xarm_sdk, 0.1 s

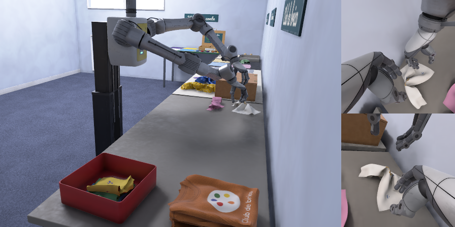R 740 149 81, 0 1 -100, 90 44 0, 39, tips 14 23 134, 25 79 135, 7 78 135, -12 79 131. L 745 264 173, 0 0 -100, -77 64 0, 43, tips 14 -21 134, 25 -80 136, 6 -81 135, -12 -81 131. Base. Camera 618 -1670 586, -17 93 -33, 98 19 3
right.set_servo_cartesian([740.0, 148.8, 80.6, 179.8, -0.3, 116.1])
right.set_gripper_position(322)
right.move_thumb(14.0, 23.1, 134.2)
right.move_index(24.7, 78.7, 135.3)
right.move_middle(6.5, 78.5, 135.5)
right.move_ring(-11.6, 79.2, 131.0)
left.set_servo_cartesian([744.7, 264.4, 172.9, -179.9, -0.1, -129.7])
left.set_gripper_position(353)
left.move_thumb(13.7, -21.1, 134.1)
left.move_index(25.1, -80.3, 135.6)
left.move_middle(6.5, -80.5, 135.2)
left.move_ring(-11.7, -81.5, 130.9)
base.move(0.0, 0.0, 0.0)

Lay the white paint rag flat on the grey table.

right.set_servo_cartesian([745.0, 160.8, 60.4, 179.2, -0.3, 116.6])
right.set_gripper_position(319)
right.move_index(24.7, 78.2, 135.3)
left.set_servo_cartesian([744.4, 263.7, 173.4, -179.9, -0.1, -129.7])
left.set_gripper_position(354)
left.move_thumb(14.0, -20.9, 134.1)
left.move_index(25.0, -80.3, 135.5)
left.move_middle(6.5, -80.6, 135.2)
base.move(0.0, 0.1, 0.0)
